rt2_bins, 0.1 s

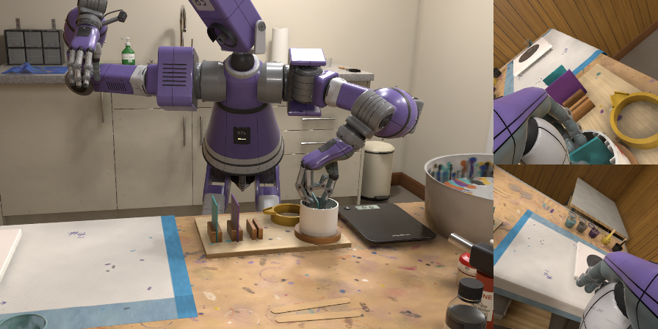R 282 -391 1066, 0 0 -100, 100 0 0, 96, tips 15 -12 123, 21 106 124, 4 106 125, -13 107 122. L 558 184 857, 0 0 -100, -12 99 0, 16, tips 15 -31 124, 24 -62 125, 6 -62 125, -10 -40 66. Base. Camera 1659 49 1250, -96 -2 -28, -3 100 2

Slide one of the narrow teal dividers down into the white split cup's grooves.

0 128 128 128 128 128 128 0 128 128 128 128 128 128 128 128 128 128 128 128 128 128 128 128 128 128 226 128 127 128 128 130 128 128 130 128 128 128 128 128 128 128
